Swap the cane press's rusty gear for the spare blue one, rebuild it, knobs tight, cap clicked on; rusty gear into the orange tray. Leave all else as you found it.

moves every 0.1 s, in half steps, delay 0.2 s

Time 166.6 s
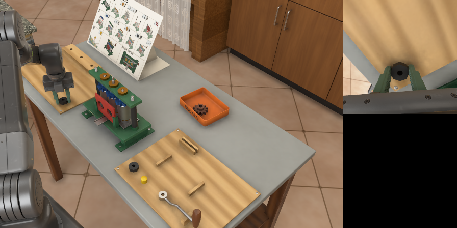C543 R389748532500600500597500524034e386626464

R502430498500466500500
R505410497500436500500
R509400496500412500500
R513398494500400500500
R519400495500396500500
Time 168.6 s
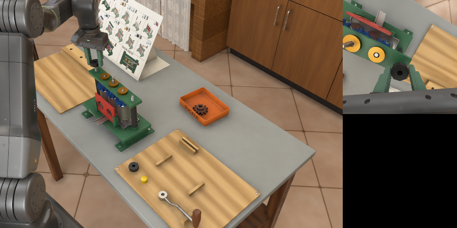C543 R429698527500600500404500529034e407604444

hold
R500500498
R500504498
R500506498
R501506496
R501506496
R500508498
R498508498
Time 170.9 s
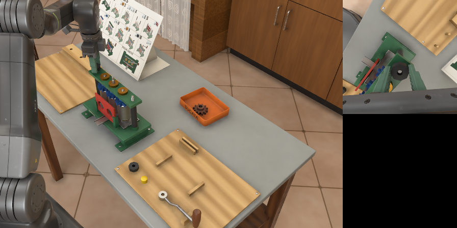C543 R429702527500600500521500598034e407605445

R498500500500618500500
R500500500500618500500
R500500500500618500500
R500500500500616500500
R500500500500616500500
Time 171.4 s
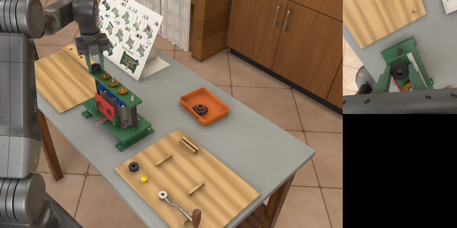C543 R429702527500600500597500523034e407605445

R500500500502618500500
R500500500502618500500
R500500500500618500500
R500500500502618500500
R502500498502618500500
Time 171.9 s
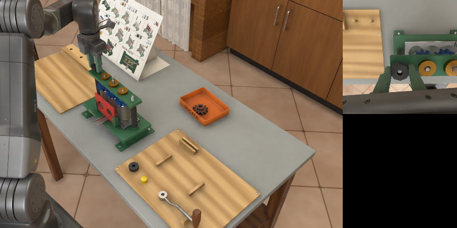C543 R429702527500600500563500423034e407605446

R502500498500618500500
R502500498500618500500
R500500498502616500500
R500500498500616498500
R500500498500616500500
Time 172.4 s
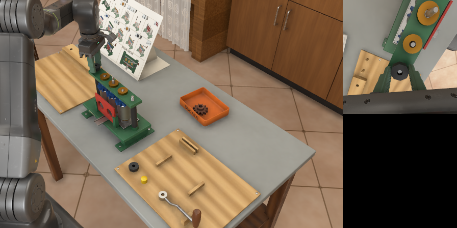C543 R429702527500600500457500410034e407605446

R500502498500608500510
R501500496500568498500
hold
R501500496500504500500
hold
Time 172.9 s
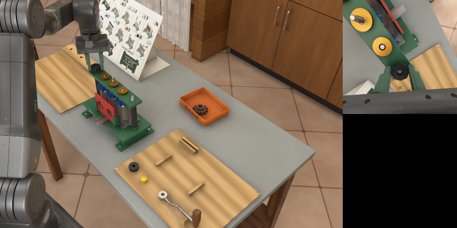C543 R429702527500600500402500483034e407605446

hold
R500498498500490500500
R500498498500450500500
R500498498502406500500
R500498498502386500500
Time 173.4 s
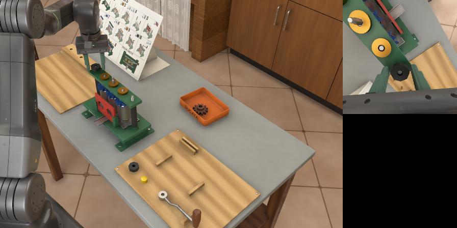C543 R429702527500600499402500482044e407606446

R501498496500384500500
R501498496500384500500
R498498498500384500500
R498498498500384500500
R500498498500382500500
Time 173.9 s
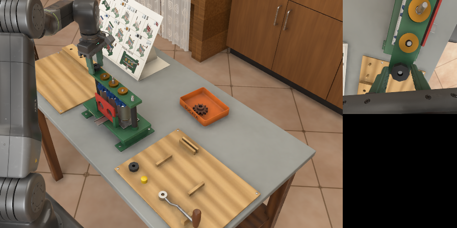C543 R429703527500600500464500407044e407605446

R501498496500382500500
R501498496500384500500
R500496498500384500500
R500496498500384500500
R500498498500384500500
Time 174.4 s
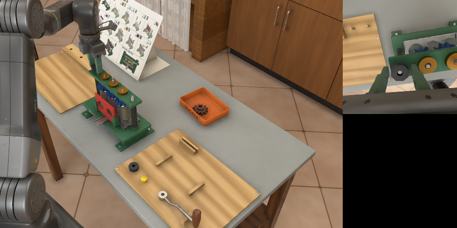C543 R429702527500600500569500427044e407605446

R500498498500382500500
R500498498500382500500
R499498496500384500500
R499498496500384500500
R500498498500384500500
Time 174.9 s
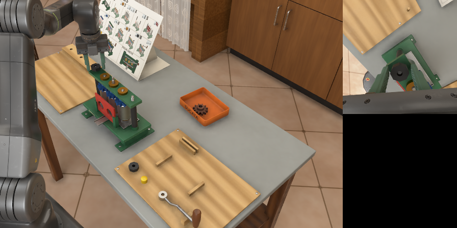C543 R429702527500600500595500530044e407605446

R500498498500384500500
R501498496500382500500
R501498496500382500500
R500498498500384500500
R500498498500384500500
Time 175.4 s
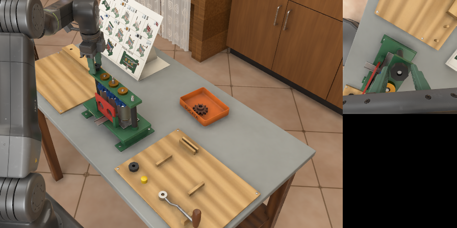C543 R429702527500600500514500599044e407605446

R501498496500392500460
R501498496500434500460
R498496498500476500460
R498498498502496500464
hold
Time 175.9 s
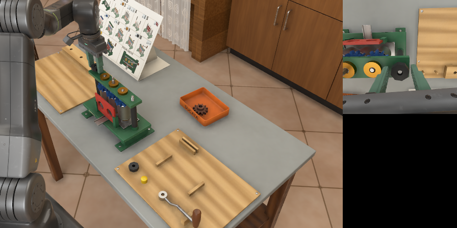C543 R429702527500600499427501569036e407605446

hold
hold
hold
R500498498500550502500
R500498498500600502500
R500498498500616500500
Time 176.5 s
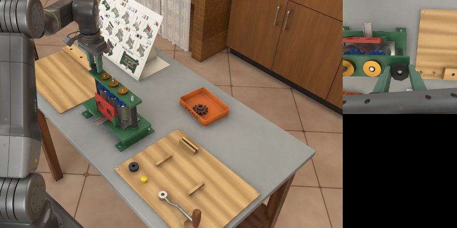C543 R429702527500600500426500567035e407605446

R498498498500616500500
R498498498500616500500
R498498498500616500500
R498498498500618500500
R500498498500618500500
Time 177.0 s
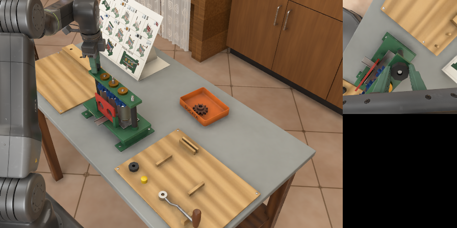C543 R429702527500600500521500598035e407605446

R500498498500616500500
R500498498500616500500
R500498500500618500500
R500498500500618500500
R500498500500616500500
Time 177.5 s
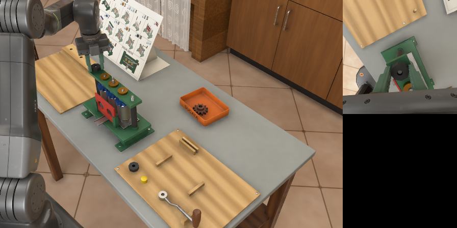C543 R429702527500600500597500523035e407605446

R500498500500616500500
R500498498500616498500
R500498498500618498500
R500498498500618500500
R500498498500616500500
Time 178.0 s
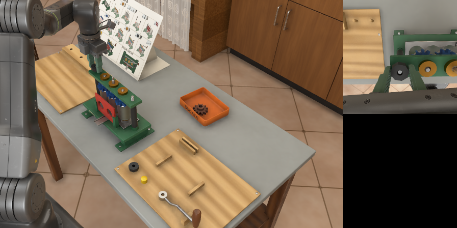C543 R429702527500600500554500416035e407605446

R500498498500616500500
R500498498500618500500
R500498498500618500500
R500498498500616500500
R500498498500616500500
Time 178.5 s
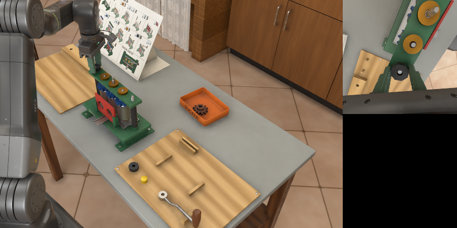C543 R429702527500600500457500410035e407605446

R500498498500608500510
R500498498500568500500
hold
hold
R501498496500492500500
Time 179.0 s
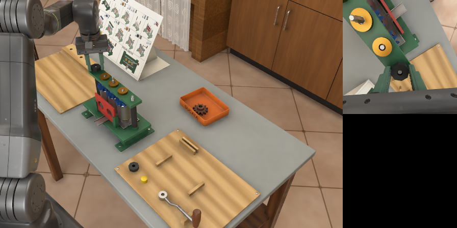C543 R429703527500600500401500483044e407605446

R501498496500450500500
R501498496500406500500
R501498496500388500500
R500498498500384500500
R500498498500382500500
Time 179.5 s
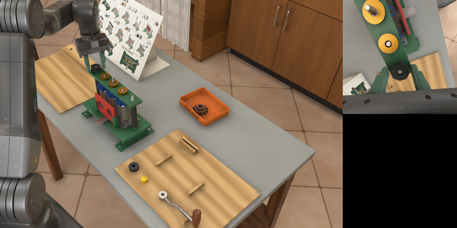C543 R429703527500600500414500449045e407605446

R498498498500382500500
R499498496500384500500
R501498496500384500500
R500496498500384500500
R500496498500384500500
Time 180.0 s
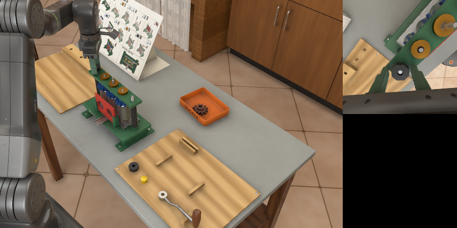C543 R429703527500600500508500400045e407605446

R500498498500382500500
R501500496500382500500
R501498496500384500500
R500498498500384500500
R498498498500384500500
